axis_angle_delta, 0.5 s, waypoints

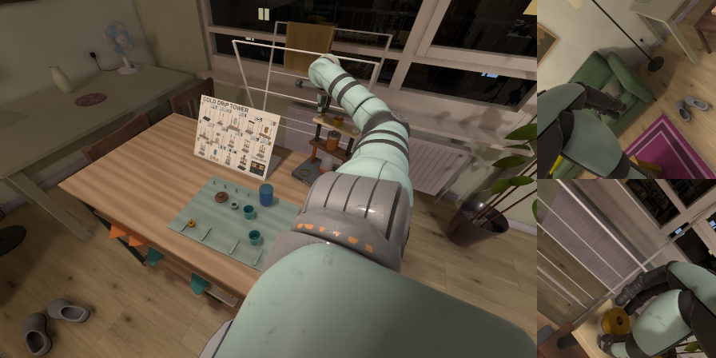R 193 -839 283, -1 0 -100, -8 -100 0, 31, tips 13 17 104, 20 61 105, 6 61 105. L 461 318 527, 0 0 -100, -100 0 0, 81, tips 13 10 103, 18 -89 104, 3 -90 105. Base. Head -63 46. Camera 30 -73 698, 31 -62 -72, -89 -46 0

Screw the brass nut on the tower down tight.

right position: 0.0 0.0 0.0; rotation: 0.01 -0.02 1.00 17.0; gripper: 3.1; thumb: 0.0 0.0 0.0; index: 0.0 0.0 0.0; middle: 0.0 0.1 0.0
left position: -0.1 0.0 0.0; rotation: 0.56 -0.79 0.23 0.1
base: 0.0 0.0 0.0
head: 0.1 0.0
